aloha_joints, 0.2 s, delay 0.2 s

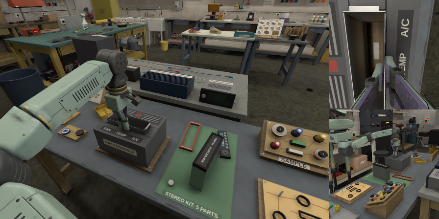R joints -87 103 76 93 75 103 86, 626 323 150, 0 0 -100, -100 9 0, 2. Torso joints 601. Base. Camera 239 28 545, 78 26 -57, 32 -95 0
[-1.527, 1.805, 1.329, 1.632, 1.312, 1.789, 1.503, 0.01, 0.601, 0.000, 0.000, 0.000]

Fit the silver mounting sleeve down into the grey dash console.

[-1.522, 1.812, 1.323, 1.622, 1.306, 1.796, 1.504, 0.29, 0.601, 0.000, 0.000, 0.000]
